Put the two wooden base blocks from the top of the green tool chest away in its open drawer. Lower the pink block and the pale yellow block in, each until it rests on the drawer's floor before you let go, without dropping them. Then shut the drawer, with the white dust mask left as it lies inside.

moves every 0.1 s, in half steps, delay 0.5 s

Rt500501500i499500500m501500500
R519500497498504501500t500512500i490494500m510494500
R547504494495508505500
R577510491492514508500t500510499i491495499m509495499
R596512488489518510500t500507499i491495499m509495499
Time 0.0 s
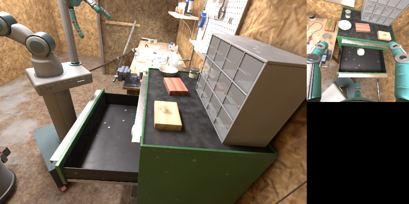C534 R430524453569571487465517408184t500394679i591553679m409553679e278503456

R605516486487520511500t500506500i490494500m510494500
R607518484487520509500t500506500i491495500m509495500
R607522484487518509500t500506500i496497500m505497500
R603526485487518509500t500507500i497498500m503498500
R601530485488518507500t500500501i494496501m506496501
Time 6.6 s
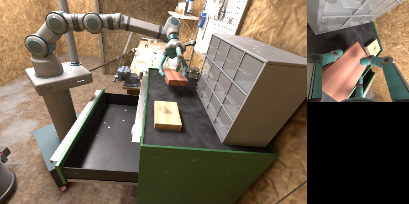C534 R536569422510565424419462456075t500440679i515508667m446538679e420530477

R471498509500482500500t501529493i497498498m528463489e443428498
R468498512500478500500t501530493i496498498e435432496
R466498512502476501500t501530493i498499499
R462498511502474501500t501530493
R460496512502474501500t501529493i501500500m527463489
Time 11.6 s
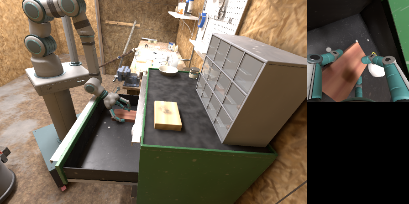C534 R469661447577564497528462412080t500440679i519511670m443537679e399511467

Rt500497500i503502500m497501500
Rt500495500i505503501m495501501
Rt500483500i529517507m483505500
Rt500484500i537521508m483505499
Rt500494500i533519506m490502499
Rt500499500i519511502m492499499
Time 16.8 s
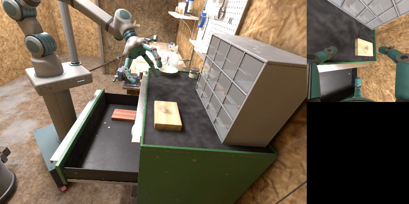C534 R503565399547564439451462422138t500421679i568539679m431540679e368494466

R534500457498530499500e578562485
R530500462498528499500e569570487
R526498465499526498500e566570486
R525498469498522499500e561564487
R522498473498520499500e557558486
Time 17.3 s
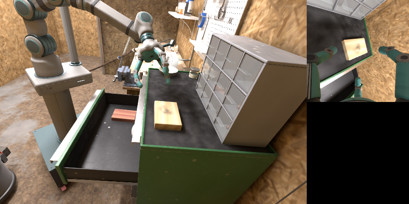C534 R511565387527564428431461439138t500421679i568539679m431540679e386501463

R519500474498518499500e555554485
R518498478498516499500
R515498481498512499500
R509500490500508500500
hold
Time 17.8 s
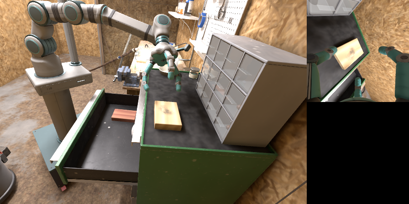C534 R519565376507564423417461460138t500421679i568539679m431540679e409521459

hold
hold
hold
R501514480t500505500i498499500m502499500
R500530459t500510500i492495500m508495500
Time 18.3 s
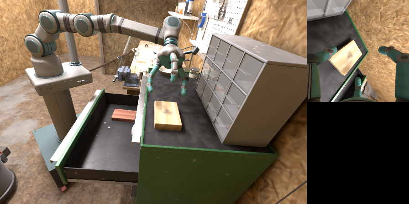C534 R522565372499564423413461469138t500421679i568539679m431540679e418530456

R498544450t500505500i497498500m503498500
R500544452498498499500t500508499i491495500m509494500
R501546465t500497500i501501500m499501500
R500544477
R501536488i504502500
R500530492t500498500
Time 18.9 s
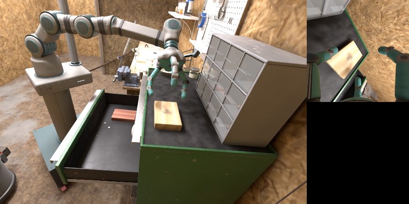C534 R522569368499564423413461469131t500426679i566538679m434538679e419533454

R501518498
R500504500
R500498500
hold
hold
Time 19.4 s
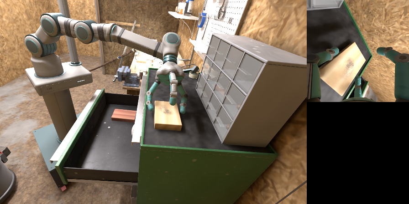C534 R522581359500563422414461468128t500426679i564537679m436537679e420538450

R500498494
R501498490
hold
R499500498
hold
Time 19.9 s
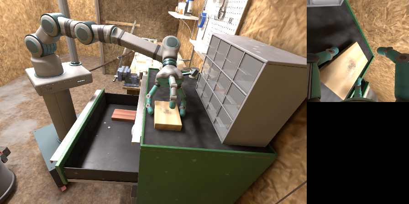C534 R522583359500563422414461468129t500425679i564537679m436537679e420539450

hold
Rt500507500i495497500m505497500
Rt500513500i490494500m510494500
Rt500511500i490494500m510494500
Rt500505500i490494500m510494500
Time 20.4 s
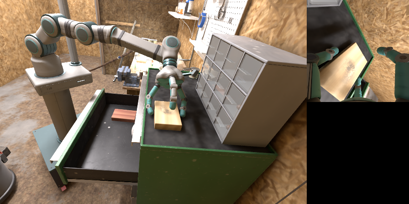C534 R522583358500563422414461468129t500425679i564537679m436537679e420539450

Rt500497500i490494500m499500500
Rt500511499i488493498m514491499
Rt500525495i476486492m529482493
Rt500535491i467481486m541475486
R500494500t500533492i475486490m537472487
R498482501t500537490i484491493m536463485
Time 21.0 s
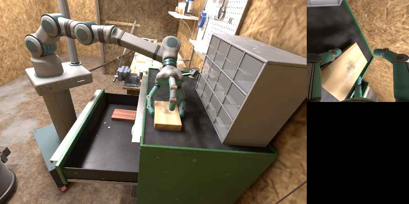C534 R522583358500563422414461468110t500434679i554531679m442534679e420539450

R496468501t500535491i496498500m528460487
R489452501t500531493i503502504m522460490
R485446500t500528495i509505506m517462492
R484450500t500525495i510506505m514463493
R485462500t500524496i508505503m513465493
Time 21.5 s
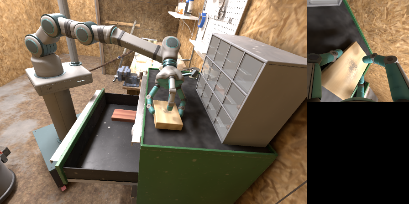C534 R522583358500563422414461468077t500438678i519511668m455542677e420539450

R491478502i504502501
Rt500529494i497498498m524465490
Rt500537490i490494494m532464486
Rt500539489i488493493m535462484
Rt500537490i492495496
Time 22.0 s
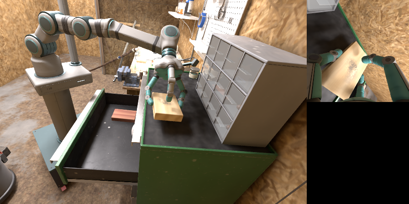C534 R519571358500563422414461468081t500437679i523513672m451538679e417531450

Rt500535491i499499501m532461486
R498498499t501531493i505503504m528462488
R490498499500494500500t501530493i507504504m525463489e479490503
R479498501500486500500t501528494i506504503m523464490e457474505
R473496501500484500500t501528494m522464491
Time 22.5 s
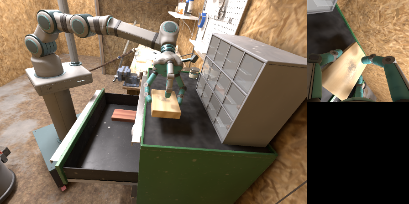C534 R518569358500563422414461468077t500438679i517510668m448538679e417531450

R471498501502482501500t501528494
R471498501502480501500t501530493i499499499m525464489
R468496502502480501500t501531493i497498498m528463488e440446507
R467498502500480500500t501533492i495497497m530462487e440446509
R463498501500478500500
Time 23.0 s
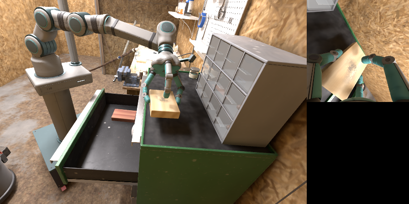C534 R516569358504563422415461464080t500438679i520512671m448537679e412528451

R460500502502476501500t501532492i499499499m529462487
R458496502502474501500t501532493i501501501m528462488
R456498503502472501500t501531493i502501502m527463489
R452498502502470501500
R446498502500466500500
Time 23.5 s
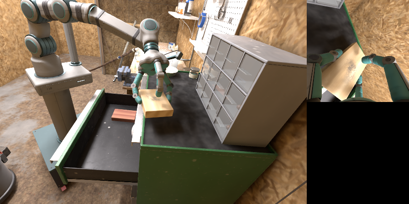C534 R508569358518563424423461449079t500438679i519511669m446537679e396515453

R442496501500464500500t501530493i501501500m526463489
R441498503502464501500
R444498502502466501500
R454498503502472501500
R463496501502478501500
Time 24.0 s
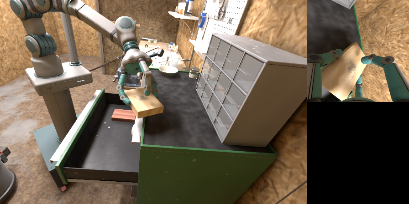C534 R497569359537563432439461431079t500438679i519511670m446536679e377506456

R467498502501482502500t501532492i499499499m527462488
R460502502499484502500
R437510502499488502500
R423526503501492502500
R442560501502498501500
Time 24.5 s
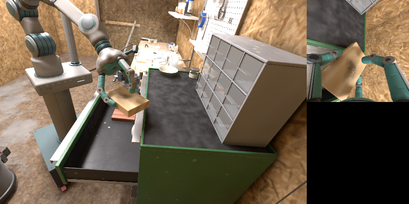C534 R483569360557563447464461415080t500438679i520512670m446536679e360497460

R469592500
R487610501
R494606498499502502500e543514470
R498608499e548516465
R498608499e548528465
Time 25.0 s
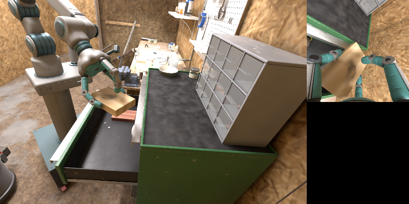C534 R469572361564563455475461411080t500438679i519511669m446536679e353488462

R498608499e548536465
R498608499
R499608502
R499608502
R500606500
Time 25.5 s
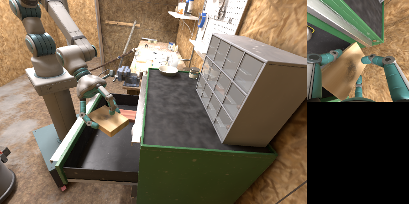C534 R465602360563563455475461411080t500438679i519511669m445536679e364494454

R500606500
R500604500
R498596501
R499576502
R500556500
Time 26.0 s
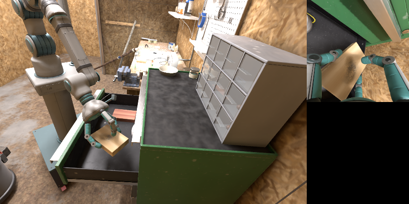C534 R465629360563563455475461411080t500438679i519511669m445536679e375503446

R500536500
R500520500
R500508500
hold
hold
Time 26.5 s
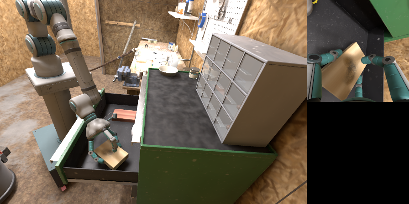C534 R465656360563563454475461411080t500438679i519511669m445536679e387520437

Rt501522496m525476493
Rt500506499m506492499
Rt500499500i501501500m499500500
R498508501t500496500i503502500m497500500
R498508501t500495500i507504501m495501500
Rt500482500i532518508m482505500
Rt500483500i540523509m482505500
Rt500490500i534520506m491502500
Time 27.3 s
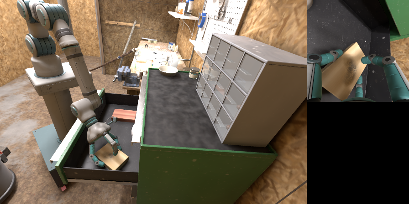C534 R465661360563563455475462411080t500438678i519511669m445538679e389523436

Rt500496500i519511502m496499500
Ri508505500m497498499
R496502501t500497500i504502500
R496482501m496497499
R496462501
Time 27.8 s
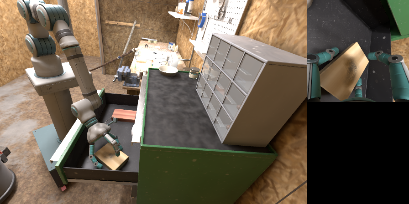C534 R465661360563563454475461411126t500422679i552530678m431543679e389524436

R501450498t500503500m501499500
R501458498t500504500m506498500
R501474498
hold
Rt500501500m502500501
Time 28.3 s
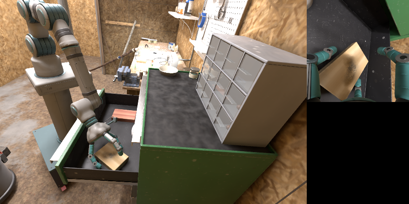C534 R464660360563563455475461411138t500420679i565537679m428541678e389523436

hold
R498494501t500505500i494496500m507496500
R494470500t500511500i489494500m510494500
R487442501t500511500i489494500m510494500
R479418501500502500500i489494500m511494500
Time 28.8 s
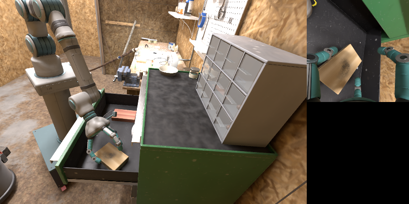C534 R464651360563563455475461411133t500423679i565538679m433538678e385516439

R470408505t500507500i490494500m510494500
R454412509500504500500t500511500i490494500m510494500
R436428516501506502500t500511500i490494500m510494500
R419448525501506502500t500512500i489494500m511494500
R408470530501506502500t500512500i489494500m511494500
R403488533503508503500t500512500i489494500m511494500
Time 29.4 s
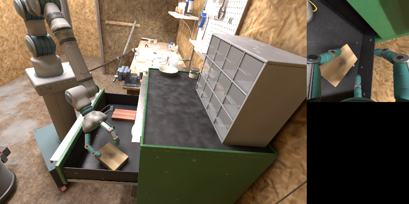C534 R461637360562563454474461412104t500435679i552530679m447531679e376505444

R402494535503510503500t500512500i489494500m511494500
R400498534501510502500t500512500i489494500m511494500
R400500534501510502500t500512500i489494500m511494500
R400500534503510503500t500512500i489493500m511494500
R402500535503512503500t500512500i490494500m511493500
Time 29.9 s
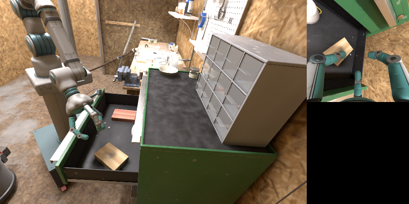C534 R443623365560564452471461413071t500452679i538522679m461523679e361495454

R405506533503512503500t500512500i495497499m505497499e449498553
R411522531501512502500t500505500i496498499m505497499
R436548523501510502500m502499499
R464572513501506502500t500503498i493496497m507496497
R486580505t500501500i499499500m501500500
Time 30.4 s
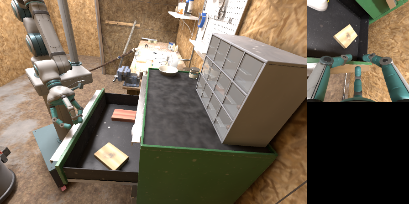C534 R416622374554566448464463415033t500472679i521513679m477514679e345490467

R499576502t500505498i495497497m505497497
R504558501t500509496i491495494m509494494
R504538501500498500500t500499500i501501501m498501501
R502518501t500499500i500500501m500500501
Rt500502499i496498498m504498498
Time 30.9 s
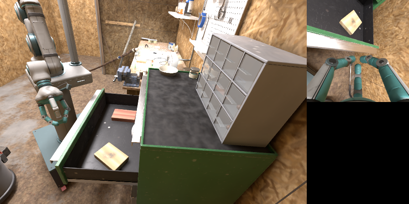C534 R397631381548568445457464417014t500481679i514508678m485509678e342491470

Rt500506498i493496496m507496496
Rt500497502i506503503m495503503
R504500501t500495503m494504504
R516500500500498500500
R532500498500494500500
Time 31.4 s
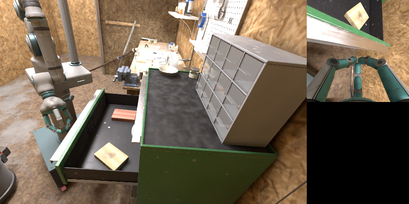C534 R397645381549568445458464417006t500485677i510506677m489506676e352498459

R540498498500492500500
R548500498500490500500
R569500497498486499500
R590500494498484499500i507499503
R603498494499482498500i509499503
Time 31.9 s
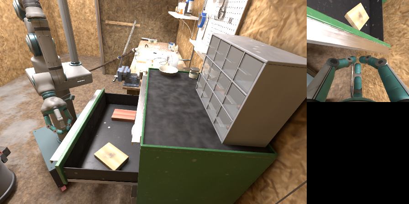C534 R398645381549568445458464417012t500484678i514508678m486508678e352498458

R607498495499482498500i510498503
R607498495499484498500i511498504
R606498497499484498500i512498505
R606498497499486498500i512497504
R606496497499486498500i513496504
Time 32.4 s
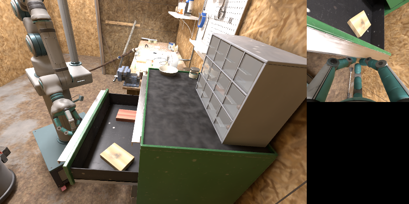C534 R414646381554568450466463413011t500484679i508511676m485508679e357500456

R606496497499486498500i513495504
R607496495499488498500
R607496495499488498500i511496503
R602496497499488498500
R591496499499490498500
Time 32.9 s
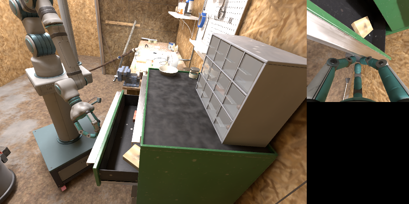C534 R442646380561566457477462410012t500484679i511511678m485508679e369505452

R577496497i508499502
R556498498500496500500
R540498498500496500500i505501502
R525498498i499502500
R518500501501498498500i498502500
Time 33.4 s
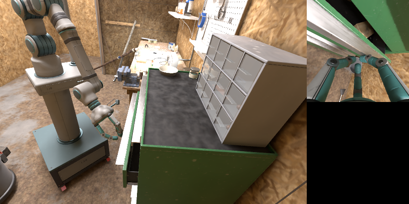C534 R472646380567565463487462409014t500483679i517506680m485508679e382513448

R515500500i501503501
R506502500500498500500
R504500499i507503504
R502500499i509503504
R496498499t500493500i516508505m494504500
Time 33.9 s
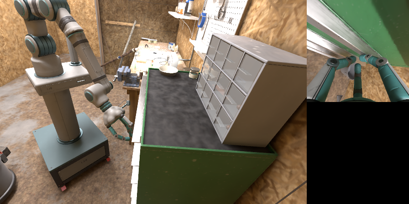C534 R484645380568564465489462408012t500483679i514506678m485508679e387515448

R471490499501502502500t500481500i530515504m483510500
R444478500501504504500t500476500i542522501m474515500e460474512
R427474502501506504500t500466500i547526496m469518500
R421476502503508505500t500474500i522513498
R423476501503508503500i503503500
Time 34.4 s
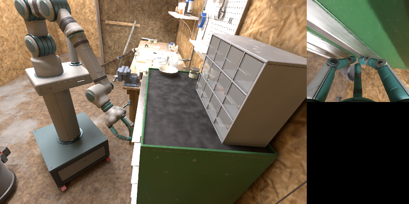C534 R485645380569564466490462408010t500483679i510507676m485508679e387516447

R430478500501506502500
R444484502501506504500i494497501
R463488501
R482494499
hold
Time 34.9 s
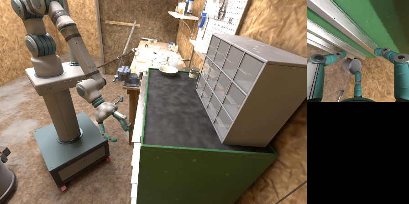C534 R469640380565567464487463408101t500443679i559533678m451528679e375507451

hold
hold
hold
hold
hold
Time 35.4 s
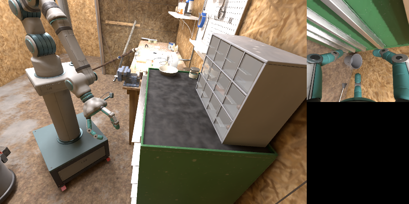C534 R458636380563568462485463408100t500440679i552530679m449530679e369503453

hold
hold
hold
hold
hold
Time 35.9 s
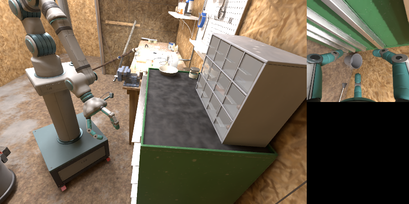C534 R458636380563568462485463408100t500440679i552530679m449530679e369503453

hold
hold
hold
hold
hold
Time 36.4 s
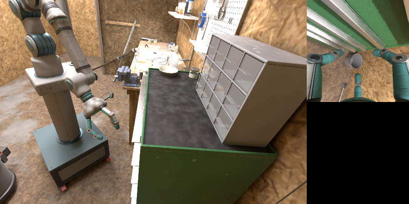C534 R458637380563568462485463408100t500440679i552530679m449530679e369503453

done
